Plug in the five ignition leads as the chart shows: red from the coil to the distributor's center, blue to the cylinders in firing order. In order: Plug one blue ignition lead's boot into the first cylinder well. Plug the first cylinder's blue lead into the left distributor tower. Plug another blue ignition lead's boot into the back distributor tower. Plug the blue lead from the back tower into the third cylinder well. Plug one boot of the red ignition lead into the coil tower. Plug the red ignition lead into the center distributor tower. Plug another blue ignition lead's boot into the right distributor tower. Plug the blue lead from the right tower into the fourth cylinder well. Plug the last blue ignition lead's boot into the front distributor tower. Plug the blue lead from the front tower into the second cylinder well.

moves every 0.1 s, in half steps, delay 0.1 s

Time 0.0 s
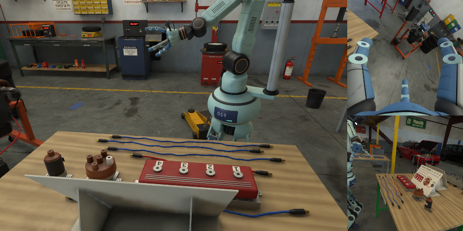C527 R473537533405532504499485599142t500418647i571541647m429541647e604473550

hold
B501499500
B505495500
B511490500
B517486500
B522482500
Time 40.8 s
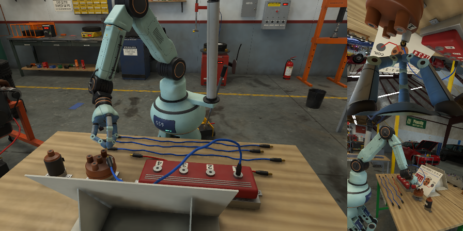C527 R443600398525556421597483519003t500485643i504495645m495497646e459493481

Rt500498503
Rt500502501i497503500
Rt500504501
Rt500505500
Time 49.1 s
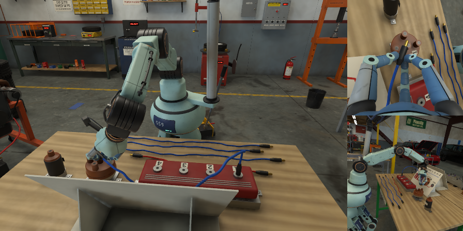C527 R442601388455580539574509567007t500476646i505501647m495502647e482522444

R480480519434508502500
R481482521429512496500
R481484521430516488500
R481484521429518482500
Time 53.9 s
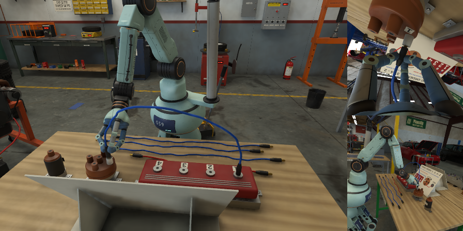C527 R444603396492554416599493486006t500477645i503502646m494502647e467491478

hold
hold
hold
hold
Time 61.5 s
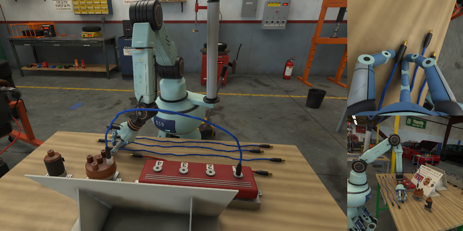C527 R433634447438576517514489598019t500467647i509505646m492505647e475504459

Rm497499500
Rt500505500i496498500m505497500
hold
R498504501502500499500t500506500i496498500
R499504503t500506500i496498500
R501506502t500505500
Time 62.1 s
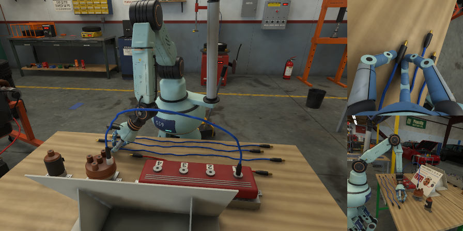C527 R433634447438576517514489598013t500471647i507503647m494503648e475504459

R501508502t500506500
R499510503t500505498i491496495m509495495
Rt500513495i481490487m519489487
Rt500520490i473486478m527485478
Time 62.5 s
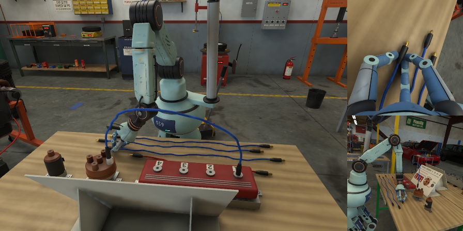C527 R433634447438576517514490598010t500475647i507503648m495503648e475504459

Rt500521490i471486476m528484476
hold
hold
R502502504
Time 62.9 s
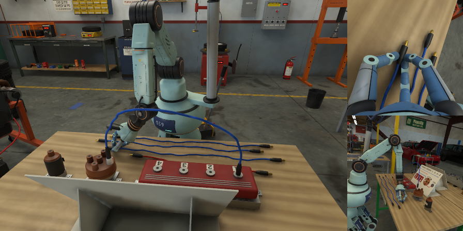C527 R433635447438576517514490598007t500477645i506501647m496502647e475504459

R501496502
R500484500
R498468496497500499500t500517493i474488480m525486480
R497452493488504497500t500513495i478490485m521488485
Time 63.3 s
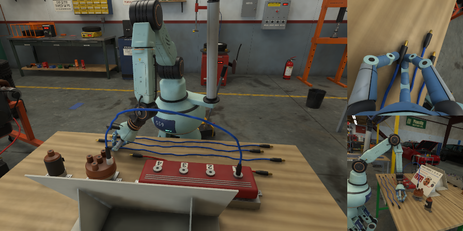C527 R433633447438576518514489598007t500477645i506501647m496502647e475503460

R497440488477508492500
R497432482461512486500
R496426476446518481500
R494430466437524475500
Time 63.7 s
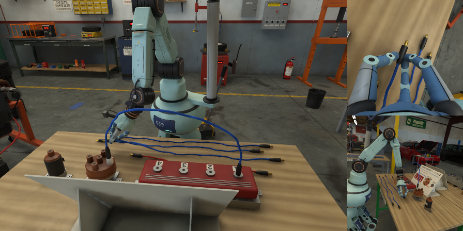C527 R432621444443582506519506598007t500476646i506501647m496502647e477491474

R493438457432528468500
R493458464447522472500t500516493i476489482m524487481
R495472474465514478500t500515494i477489484m522488483
R497482477477510482500t500514494i478490484m521488484
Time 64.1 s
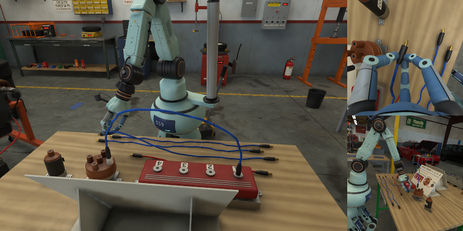C527 R431608435458588475540542581007t500476646i506501647m496502647e478481492

R498484479479510481500
R498484479477510482500
R496484476478510479500
R496486471478510474500
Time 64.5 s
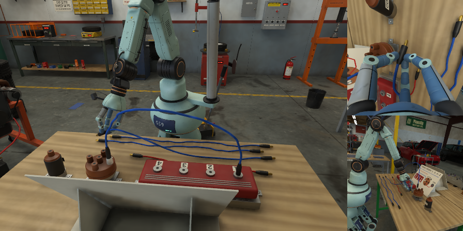C527 R431604430468587463552549570007t500476646i506501647m496502647e478479495

R495486467478510473500
R494486466479510472500
R493480453477510462500
R492476440473510446500
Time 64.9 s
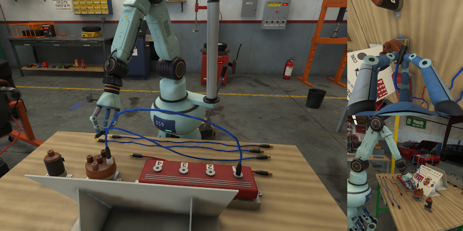C527 R430601423482585450567548557007t500476646i506501647m496502647e475480495

R490472435476508438500t500515493i476489482m523487482
R487466434480504437500t500518492i474488480m525486479
R491468437487500443500t500520491i471486477m527484477
R496476439493494449500m527484476
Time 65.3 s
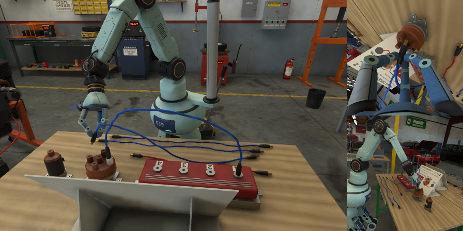C527 R429595408513576436585525546007t500477645i506501647m496502647e465486490

R501490445498492460500
R504504453498492470500
R510512461499494483500
R513520469499498492500t500519491i472487477m527485477
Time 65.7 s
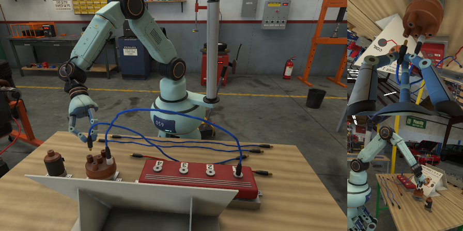C527 R430592396538566435586499551007t500477645i506501647m496502647e454495481

R511520480498500496500t500513495i478490485m520488485
R508516488
R504508494
hold
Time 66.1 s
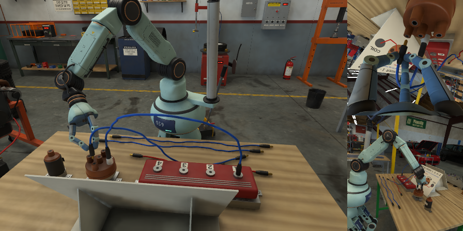C527 R432595391542564436586496552007t500477646i507501647m496502647e452499477

hold
R500500500
hold
hold
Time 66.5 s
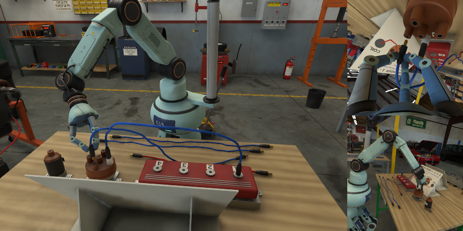C527 R432596391542564435586496552007t500476646i507501647m496502647e452499477

hold
hold
R499504498500500496500t500516492i475489481m524486481
R498506496499500494500t500520490i471486476m528484476
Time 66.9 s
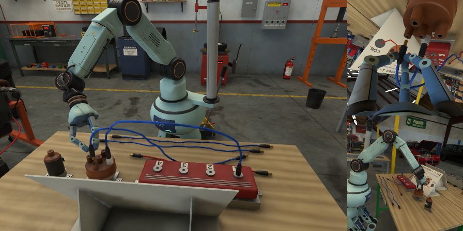C527 R432596391542564435586496552007t500476646i507501647m496502647e452499477

R498508494499500492500t500521490i470486475m528484475
R498510494498500490500
R498510496
R499510498498500496500
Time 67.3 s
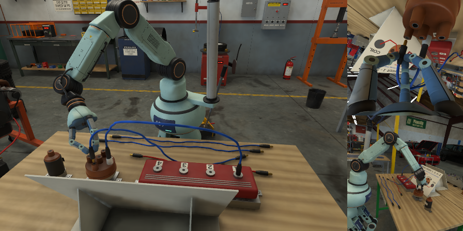C527 R432597390546561435585492552007t500477645i506501647m497502647e450502475

R502510499
R500514500
R500516500
R500518500t500521489i469485473m530482473
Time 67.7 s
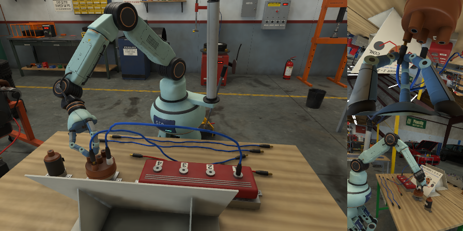C527 R432600390547559434585491552006t500477645i506501647m496502647e449504474

R499522498t500524487i466483469m533481468
R501520497t500527485i464481464m535479463
R501520497i463480462m537478461
R501520497t500527485m537478461
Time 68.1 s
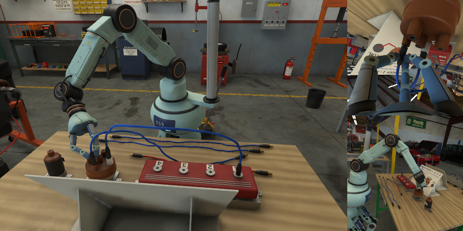C527 R432602390546559434585491552006t500479645i505502647m496503647e448506473

hold
hold
hold
hold
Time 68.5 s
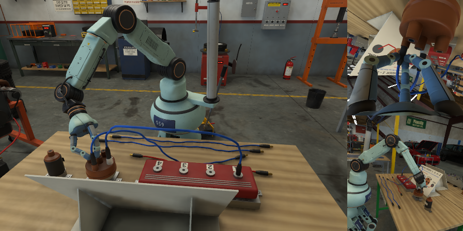C527 R432603390546559434585491552005t500479644i505502647m496503647e447506473

hold
R499508498
R499504498
R500500500
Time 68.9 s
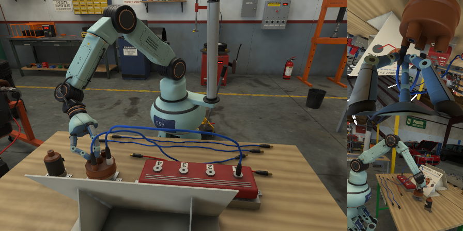C527 R432603390546559434585491552005t500479644i505502647m496503647e447506473

R500498500
R500498500
Rt500524487i465481466m535479465
Rt500519491i470485475m529482474
Rt500518492i471485476m528483475
hold
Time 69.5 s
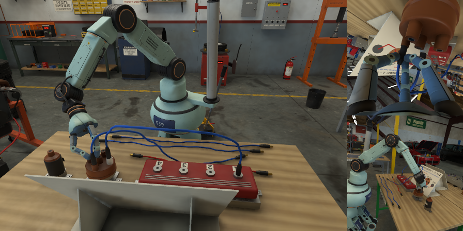C527 R432603390546560435585491552006t500478645i506501647m496503647e448506473

hold
Rt500486499i503504499m495502499
Rt500485498
Rt500485498
Rt500493501m498501500
Rt500501502
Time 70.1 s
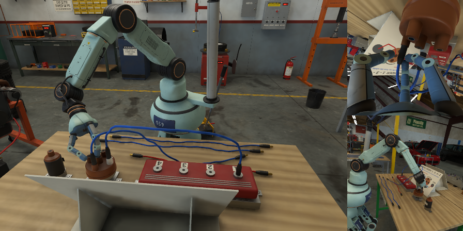C527 R432603390546560434585491552020t500464643i508504646m492505646e448506473

Rt500505502
hold
hold
hold
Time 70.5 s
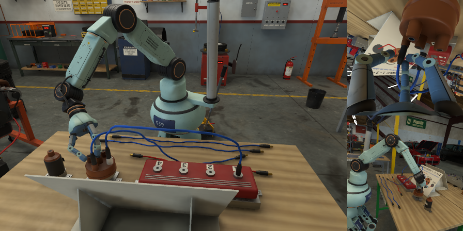C527 R432603390546560434585491552020t500466645i509505646m492505646e448506473

R499500503
R499498507
R494494516
R491492525502502499500t500500501
R496492536508506492500t500499501
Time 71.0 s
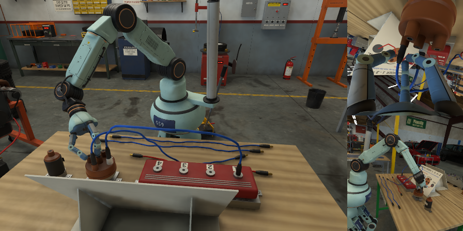C527 R431602391546560434585491552020t500467645i509505646m492505646e448505474

R508492544513510486500
R529494548522514480500
R553498549530520472500
R579502549537528465500
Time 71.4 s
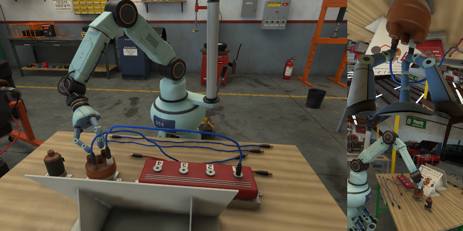C527 R434601400547561437587478544020t500466646i509505646m492505646e449500478

R599504545544532460500
R612504539550532459500
R620504536551530461500
R621502534551530466500
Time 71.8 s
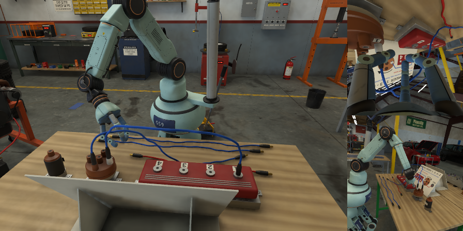C527 R454602410552565444582444511020t500466646i509505646m492505646e458493481

R621502534549528468500
R619500530548526471500
R622500526547524473500
R619500524547520478500
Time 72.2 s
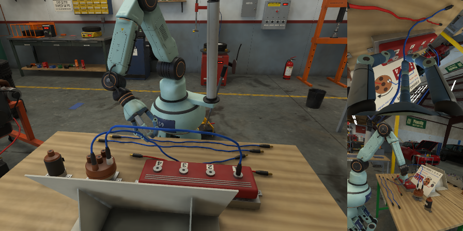C527 R481603418558569456564429471020t500466646i509505646m492505646e470487483

R620500523546518480500
R622502520545518483500
R623506518546518485500
R621512514545516488500
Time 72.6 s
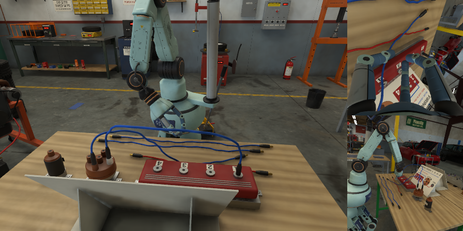C527 R507603423563572471546435439020t500466646i509505646m492505646e480484483

R620518512544516492500
R617522509543518495500
R618528506542518497500
R614536502539518499500
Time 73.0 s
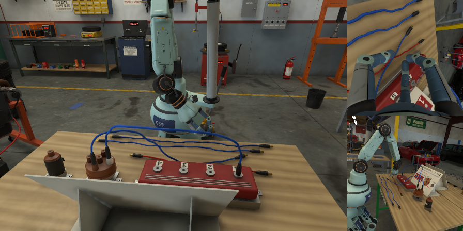C527 R534607426565575487532457415020t500466646i509505646m492505646e489486478

R603542497535518500500
R585544495529516501500
R569548493520514502500
R547544493512510502500
